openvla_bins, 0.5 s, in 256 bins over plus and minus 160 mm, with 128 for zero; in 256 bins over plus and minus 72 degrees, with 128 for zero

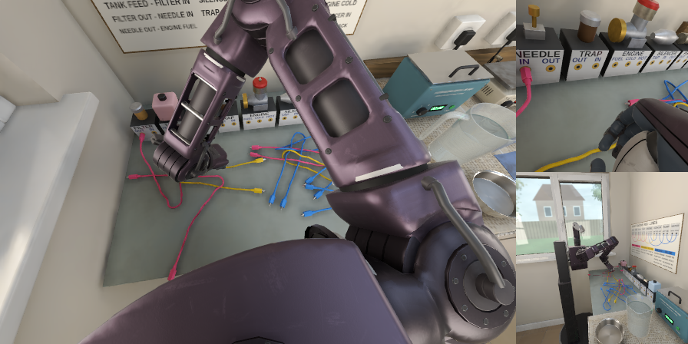R -140 -23 531, -31 36 88, 66 -58 48, 3, tips 14 28 90, 15 51 92, 5 37 63, -8 34 56, -18 33 50. Base. Head -19 62. Camera 521, 0 -47 -88

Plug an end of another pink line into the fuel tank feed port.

165 157 132 137 125 102 10 128 128 128 128 128 128 128 128 128 128 128 128 128 128 128 128 128 128 128 128
